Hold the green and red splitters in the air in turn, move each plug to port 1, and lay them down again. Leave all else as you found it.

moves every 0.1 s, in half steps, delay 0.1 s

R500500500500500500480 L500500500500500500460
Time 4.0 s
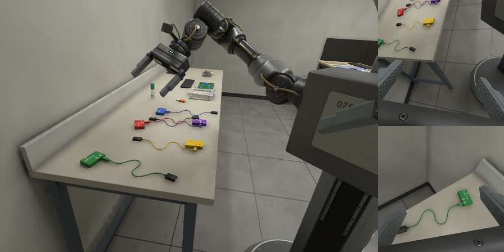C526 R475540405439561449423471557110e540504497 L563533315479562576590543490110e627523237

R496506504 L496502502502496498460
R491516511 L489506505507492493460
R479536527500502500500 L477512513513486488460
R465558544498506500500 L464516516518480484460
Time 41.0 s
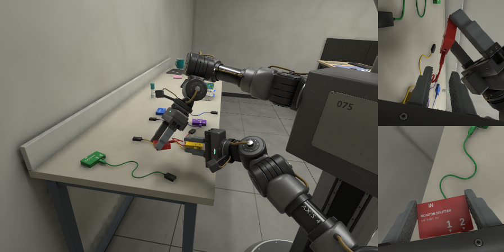C526 R482587397446573459469528591069e514539485 L504586400420523555491404527026e583589302

L487502510
L494500505
hold
hold
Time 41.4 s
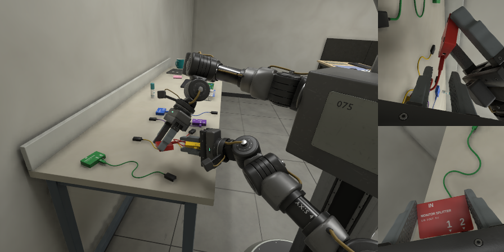C526 R483587396447574459469528591069e513539484 L503587402420523555491404527026e582588304

hold
L491502505500500500491
L481506512
L472508519
L468510522
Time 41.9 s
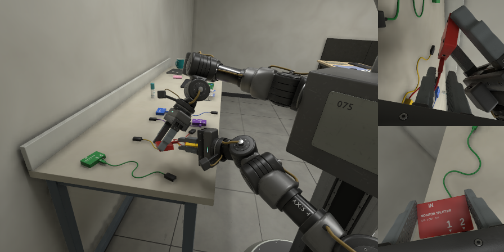C526 R483587396447574459469528591069e513539484 L499588404420523555491404527017e581588307

L472508521
L477506515
L489502509
hold
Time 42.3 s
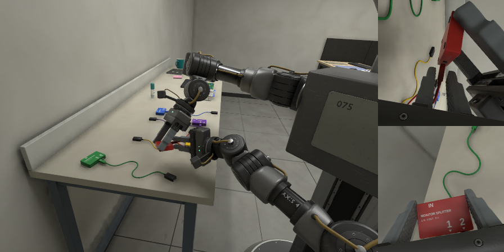C526 R483587396447574459469528591069e513539484 L495589407420523555491404527017e580586312

hold
L500500500500500500483
hold
hold
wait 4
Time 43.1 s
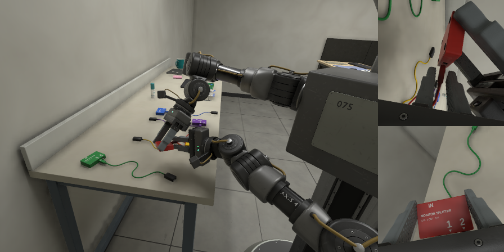C526 R483587396447574459469528591069e513539484 L495589407420523555491404527016e580586312

hold
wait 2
L506498501
L512498503
L519498506
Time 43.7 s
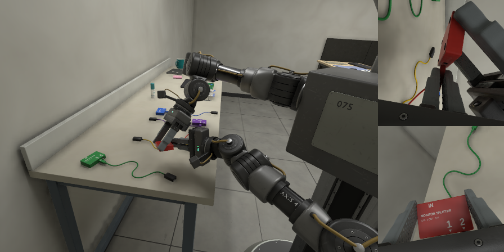C526 R483587396447574459469528591069e513539484 L495589407419523555490404527006e580587312

L523498507
L527498509
L527498507
L518498496
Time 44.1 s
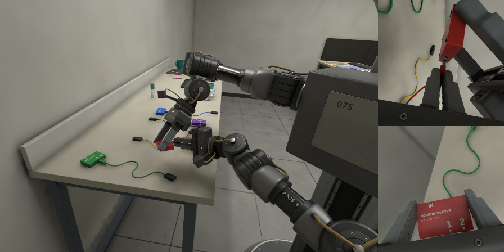C526 R483587396447574459469528591069e513539484 L499589408420523555491404527006e581588311

L511496487
L504494479
L496494478
L490494483
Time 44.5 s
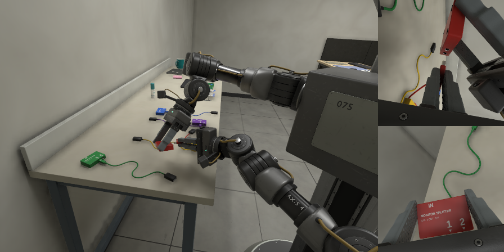C526 R483587396447574459469528591069e513539484 L500588406420523555491404527006e581588308

L487498489
hold
L496500498
hold
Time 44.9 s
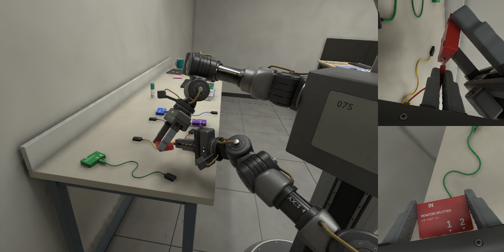C526 R483587396447574459469528591069e513539484 L498588404420523555491404527006e581587308

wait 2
L498500498
L498500496
L496500496
L496500496
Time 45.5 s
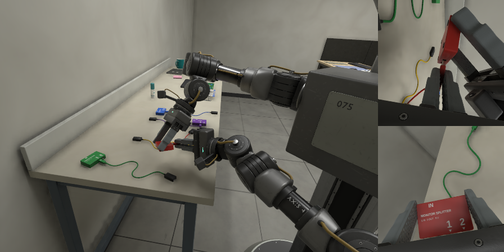C526 R483587396447574459469528591069e513539484 L498588404420523555491404527006e581587308

L494500497
L492500497498500500500
hold
L496498496
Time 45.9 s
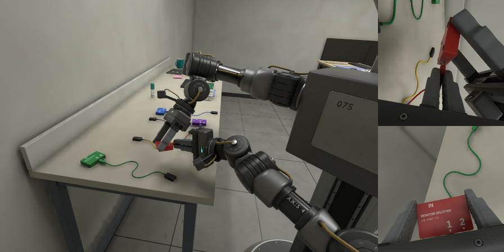C526 R483587396446573459469528591069e513539484 L497588404420523555491404527006e581587308

hold
hold
L489500493498498500500
L483500490496496500500
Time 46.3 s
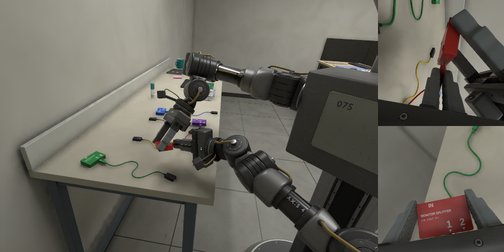C526 R483587396446573458469528591069e513539484 L497588403420524555491404528006e581586308

L477500489498496502500
L474498487502496504500
L474498485502496504500
L476498487498494502500
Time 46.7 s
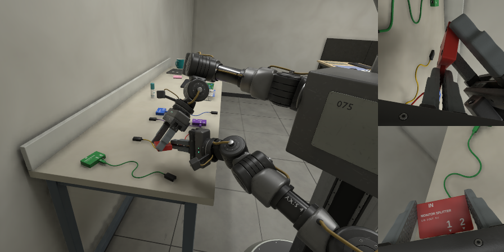C526 R482587395445572458469528591069e513539484 L494588403420523555492404528006e580586308

hold
L483500488
L493500493500496500500
L502500498502496500500
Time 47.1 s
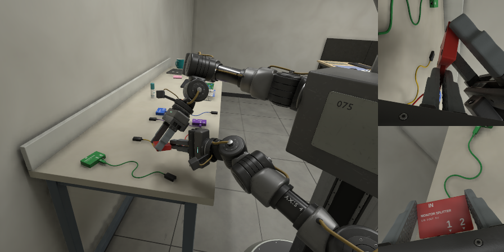C526 R482587395445572458469529591069e513539484 L494588403420524555492405529006e580586308

L510498501504498498500
L515498504
L511498505504500500500
hold
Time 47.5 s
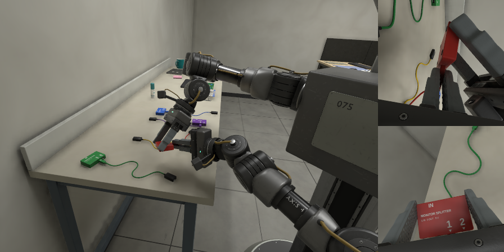C526 R484587396447574459469528591069e513539484 L496588403419523555491404527006e581587308

hold
hold
L502498500
L498498498500500500514
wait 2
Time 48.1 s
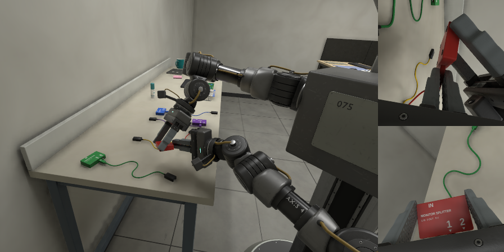C526 R483587396447574459469528591069e513539484 L496588403420523555491404527013e581587308

hold
L502500498
L511498493
L524494483
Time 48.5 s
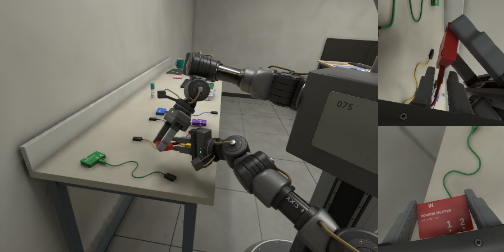C526 R483587396447574459469528591069e513539484 L496588403419523555491404527020e581587307

L543488471
R500498500 L556480461498500500540e512502446
R491498507 L568470456492500497540
R478498517502502502500 L576458457483502494540e494462450
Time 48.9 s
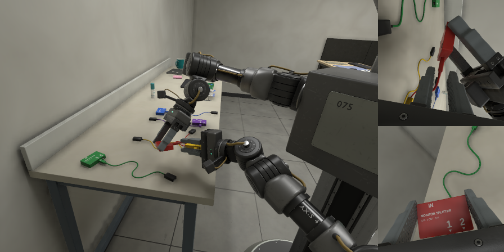C526 R483587396447574459469528591069e514539484 L506584396420524554490405528023e583588298

R458496535504502502500 L582446461473502491540e471408461
R439494551506502503500 L583440465467500490540e449342478
R423492567508504503500 L576436463462500488540e443304498
R416492578510504503500 L570440464462498488540e456280519
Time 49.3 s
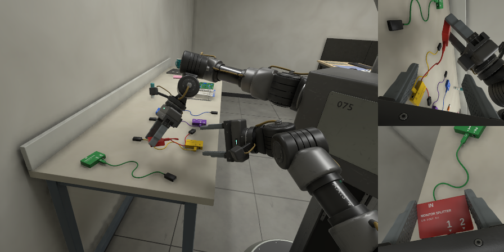C526 R472586405445575463470524592069e518541490 L522574389422539549485412546080e576564292

R415490586510504503500 L555454468469498489530e478302521
R420490590511504505500 L538470476479496492500e496344517
R426490595511506505500 L521484486489498495500e503408510
R431490600513506505500
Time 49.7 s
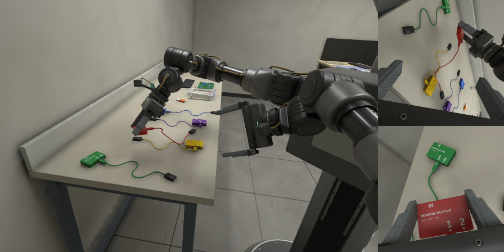C526 R456585421443576469472517594069e524542495 L530567384423549541481421558110e574534295

R442490607512506503500 L500500498498500498500
R452490610512506503500
R469490614510506503500
R479490619511504505500
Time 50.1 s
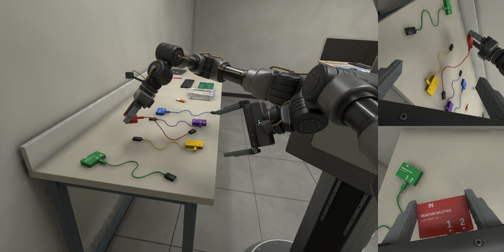C526 R446583442441577477475509596069e529543500 L530567384424550541480422559110e574533295

R492490622511504505500 L502498500
R500494621510504503500
R503504616510504503500
R504522608508504503500e546514529 Le500498500
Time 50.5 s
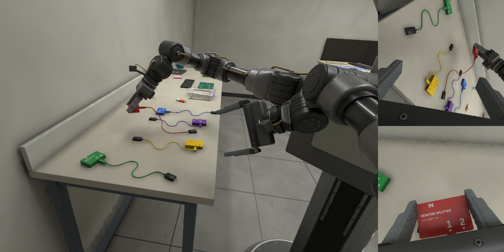C526 R445582466438577483477502597069e538544507 L530567384424550541480422559110e574533295

R505550578506504501500e543516523
R507574544e536518518
R508592515
R508592497
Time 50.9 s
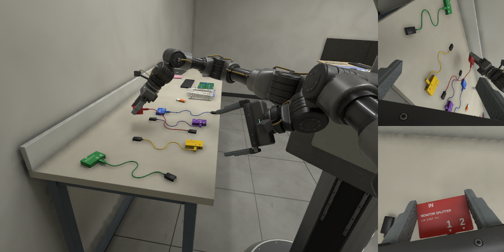C526 R445595477438577487479500598069e544546511 L530567384424550541480422559110e574533295

R505576491
R505556491
R504534496
R502522498500498500515
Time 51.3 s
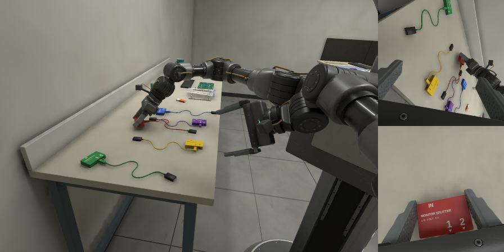C526 R446607476438577487479500598069e545547511 L530567384424550541480422559110e574533295

R500512498
R500504498
hold
hold
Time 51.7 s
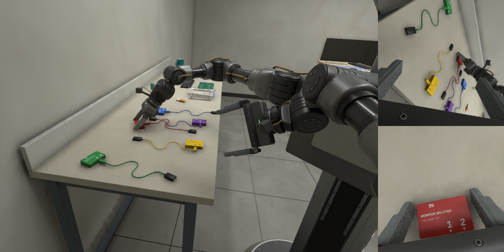C526 R446609475438577486478500597084e545547511 L530567384424550541480422559110e574533295

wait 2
R506488501500500502500
R514474502499500506500
R533450504497502510500
R551434506497504510500
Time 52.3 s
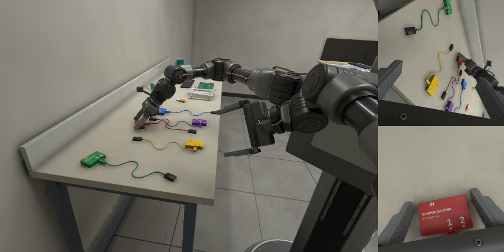C526 R448606476436575486478500598084e549547513 L530567384424550541480422559110e574533295

R575428502496508504500e565508527
R592438498497512494460e552502518
R602460491496518482460
R603480486497522474460e511466505
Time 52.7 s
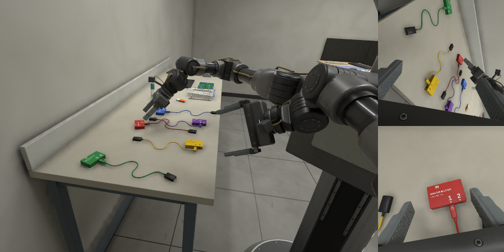C526 R462593476434574488484501599084e560547517 L530567384424550541480422559110e574532295

R603498482498522466462e498448498 Le500502500
R600504481500522464500e489440495
R596506481500522464500e485440492
R596506481500524464500e485438490
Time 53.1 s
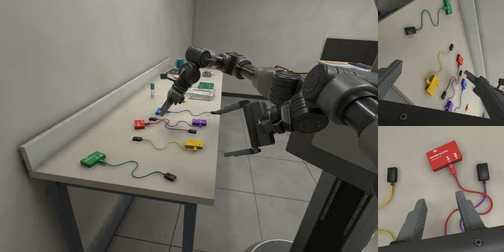C526 R482592473449586496499504600042e560537517 L530567384424550541480422559110e574533295

R598506481498524464500e488432485
R600506479498524464500e492428485
R598504479498524464500e496428484
R595504481498522466500e498430480
